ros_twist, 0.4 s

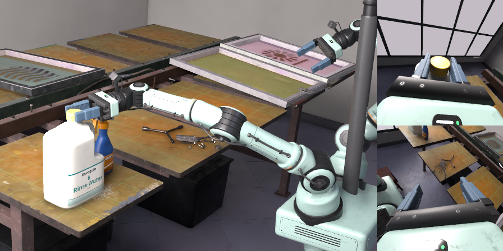R 214 -247 344, 58 60 -55, 81 -48 34, 94. L 555 621 269, 30 95 -10, 95 -30 0, 46. Camera -521 1710 868, 49 -78 -37, -82 -56 8

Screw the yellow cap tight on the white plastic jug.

right_twist: {linear: {x: 0.000, y: 0.000, z: 0.000}, angular: {x: 0.00, y: 0.00, z: 0.00}}
right_gripper: {position: 0.094}
left_twist: {linear: {x: 0.002, y: -0.002, z: -0.003}, angular: {x: 0.00, y: 0.00, z: -1.00}}
left_gripper: {position: 0.036}
